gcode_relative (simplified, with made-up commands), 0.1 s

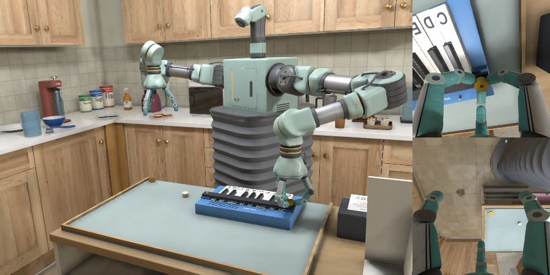R 374 -252 277, 0 0 -100, 0 100 0, 142, tips 0 -82 147, 71 41 147, -71 41 147. L 299 445 61, 0 0 -100, -70 71 0, 24, tips 0 20 133, 17 -10 133, -18 -10 133. Base. Camera 1024 1130 505, -53 -82 -23, -83 55 -4

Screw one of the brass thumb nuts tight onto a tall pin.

T2 G91 G1 X-0.1 Y0.8 Z-0.1 A0.0 B0.0 C0.8 S21.3
T2 M100 (thumb) 0.0 2.6 -1.2
T2 M100 (index) 1.2 0.1 -0.8
